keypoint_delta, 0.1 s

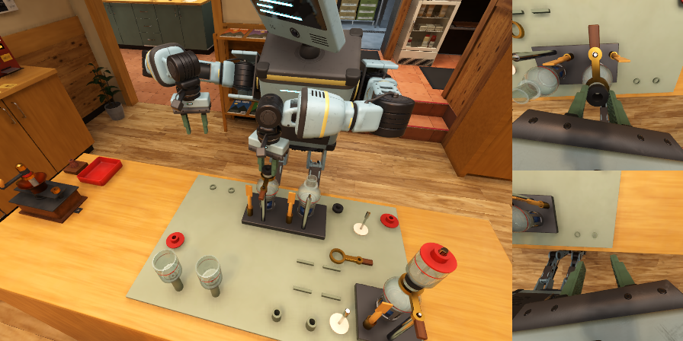R -203 460 701, 1 100 -1, -100 1 -3, 46. L 30 534 581, 0 100 0, -87 0 49, 34. Base. Camera 750, -1 68 73, 100 1 0

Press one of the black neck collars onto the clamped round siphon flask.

R500500500 L500500500484501509516501491 B500500500
